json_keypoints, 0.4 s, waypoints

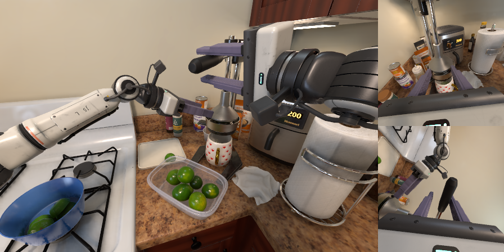R 531 -39 1334, 81 58 -2, -11 20 97, 51. L 658 -52 1172, 42 -82 -39, -89 -45 0, 64. Base. Head 0 29. Camera 158 1 1379, 88 0 -48, 0 -100 0
{"right": {"points": [433.6, -109.1, 1336.2, 535.1, -46.2, 1298.9, 527.1, -32.3, 1368.1]}, "left": {"points": [608.1, 46.9, 1219.1, 620.4, -70.7, 1172.5, 695.4, -32.8, 1172.4]}, "base": [0.0, 0.0, 0.000], "head": [-0.005, 0.498]}

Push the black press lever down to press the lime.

{"right": {"points": [431.0, -100.9, 1366.6, 530.6, -34.9, 1332.8, 531.4, -34.4, 1396.9]}, "left": {"points": [610.2, 46.1, 1218.3, 621.9, -71.6, 1171.6, 697.1, -34.0, 1171.6]}, "base": [-0.1, -0.1, 0.000]}
